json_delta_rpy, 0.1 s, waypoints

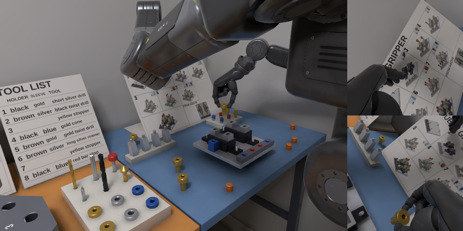R 512 -105 126, -1 0 -100, 76 65 -1, 12, tips 15 28 124, 15 65 125, 6 45 63, -10 43 56, -22 42 51. L 660 83 252, 0 0 -100, -91 42 0, 96, tips 15 12 123, 21 -106 124, 4 -106 125, -13 -107 122, -28 -104 102. Base. Camera -187 456 425, 84 -42 -36, -46 -88 -4

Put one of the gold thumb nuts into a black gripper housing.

{"right": {"position": {"x": -26.9, "y": 15.6, "z": 3.3}, "rotation": {"roll": 0.6, "pitch": 0.0, "yaw": 35.4}, "grip": 0.00, "thumb": {"thumb_x": 1.3, "thumb_y": 16.2, "thumb_z": -4.4}, "index": {"index_x": 2.2, "index_y": -15.2, "index_z": -4.8}, "middle": {"middle_x": 0.0, "middle_y": -0.2, "middle_z": 0.4}, "ring": {"ring_x": -0.1, "ring_y": -0.3, "ring_z": -0.1}, "little": {"little_x": 0.6, "little_y": -0.5, "little_z": 0.5}}, "left": {"position": {"x": 0.1, "y": -1.0, "z": -0.1}, "rotation": {"roll": 0.1, "pitch": 0.1, "yaw": -0.3}, "thumb": {"thumb_x": -0.1, "thumb_y": -0.1, "thumb_z": 0.0}, "index": {"index_x": 0.0, "index_y": 0.1, "index_z": 0.0}, "middle": {"middle_x": 0.0, "middle_y": 0.1, "middle_z": 0.0}, "ring": {"ring_x": -0.1, "ring_y": -0.1, "ring_z": 0.0}, "little": {"little_x": 0.0, "little_y": 0.1, "little_z": 0.0}}, "base": {"forward": 0.2, "left": 0.1, "turn_left": 0.0}}
